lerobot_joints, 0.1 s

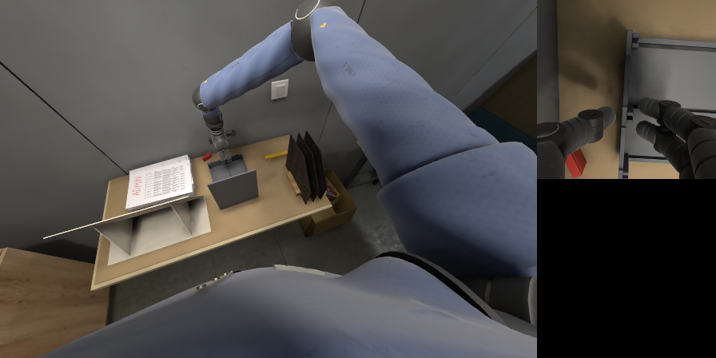R joints 97 -4 -126 79 -54 13 -22, 782 172 988, 0 1 -100, -96 -29 -1, 25, tips 0 -24 177, 15 23 178, -15 23 178. Torso joints 926. Base. Head -5 56. Camera 130 -7 1729, 55 -5 -83, -9 -100 0
{"j1.pos": 97.0, "j2.pos": -4.0, "j3.pos": -126.5, "j4.pos": 78.7, "j5.pos": -54.4, "j6.pos": 13.1, "j7.pos": -21.9, "grip.pos": 16, "thumb_x.pos": 0.0, "thumb_y.pos": -24.2, "thumb_z.pos": 176.6, "index_x.pos": 15.2, "index_y.pos": 22.9, "index_z.pos": 178.3, "middle_x.pos": -15.2, "middle_y.pos": 22.9, "middle_z.pos": 178.3, "t1.pos": 925.7, "forward.pos": 0.0, "left.pos": 0.0, "turn_left.pos": 0.0, "pan.pos": -5.0, "tilt.pos": 56.1}

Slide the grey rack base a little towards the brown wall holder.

{"j1.pos": 95.6, "j2.pos": -4.0, "j3.pos": -126.1, "j4.pos": 77.8, "j5.pos": -54.8, "j6.pos": 12.3, "j7.pos": -22.7, "grip.pos": 10, "thumb_x.pos": 0.0, "thumb_y.pos": -19.8, "thumb_z.pos": 176.6, "index_x.pos": 15.2, "index_y.pos": 17.5, "index_z.pos": 178.3, "middle_x.pos": -15.2, "middle_y.pos": 17.5, "middle_z.pos": 178.3, "t1.pos": 926.9, "forward.pos": -0.1, "left.pos": 0.0, "turn_left.pos": 0.0, "pan.pos": -5.0, "tilt.pos": 56.1}
